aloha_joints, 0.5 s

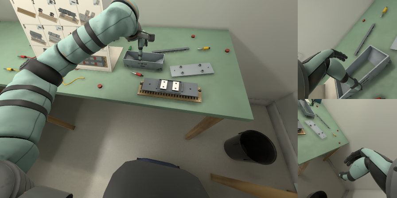R joints 86 126 -51 110 141 -76 22, 457 -428 1042, 0 0 -100, 97 24 0, 29, tips 12 18 104, 18 59 105, 4 60 106. L joints 82 50 -45 99 83 -107 89, 640 138 878, 0 1 -100, -100 3 0, 81, tips 13 9 104, 17 -87 105, 3 -88 105. Torso joints 117. Base. Camera 229 15 1198, 47 14 -87, 18 -98 -6
[1.440, 0.874, -0.777, 1.728, 1.449, -1.864, 1.552, 1.00, 0.013, 0.009, 0.104, 0.017, -0.087, 0.105, 0.003, -0.088, 0.105, 1.496, 2.198, -0.890, 1.923, 2.456, -1.327, 0.379, 0.36, 0.012, 0.018, 0.104, 0.018, 0.059, 0.105, 0.004, 0.060, 0.106, 0.117, 0.000, 0.000, 0.000]

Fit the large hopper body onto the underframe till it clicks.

[1.378, 0.859, -0.793, 1.732, 1.365, -1.801, 1.533, 1.00, 0.013, 0.009, 0.104, 0.017, -0.087, 0.105, 0.003, -0.087, 0.105, 1.496, 2.198, -0.890, 1.923, 2.456, -1.327, 0.379, 0.36, 0.012, 0.018, 0.104, 0.018, 0.059, 0.105, 0.004, 0.060, 0.105, 0.117, 0.000, 0.000, 0.000]
